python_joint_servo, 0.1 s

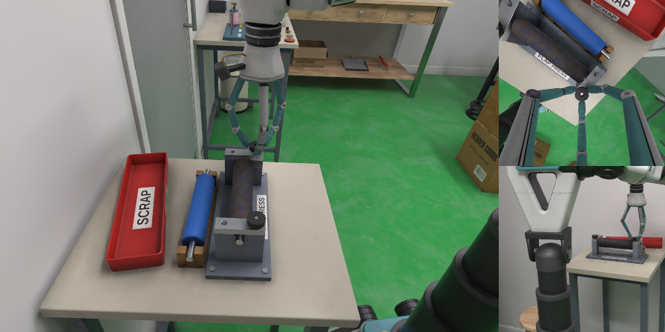R joints 59 58 -68 127 74 -96 156, 465 -236 115, 0 0 -100, -1 -100 0, 28, tips 0 -20 200, 18 11 199, -18 10 199. Torso joints 451. Camera 569 295 468, -14 -79 -60, -99 14 3
arm.servo_j([1.033, 1.012, -1.186, 2.215, 1.295, -1.668, 2.718])
arm.gripper.move(0.028)
arm.move_thumb(0.000, -0.020, 0.200)
arm.move_index(0.018, 0.011, 0.199)
arm.move_middle(-0.018, 0.010, 0.199)
torso.move(0.451)

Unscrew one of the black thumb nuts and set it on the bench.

arm.servo_j([1.035, 1.011, -1.190, 2.218, 1.287, -1.669, 2.678])
arm.gripper.move(0.023)
arm.move_thumb(0.000, -0.021, 0.199)
arm.move_index(0.014, 0.008, 0.199)
arm.move_middle(-0.015, 0.009, 0.199)
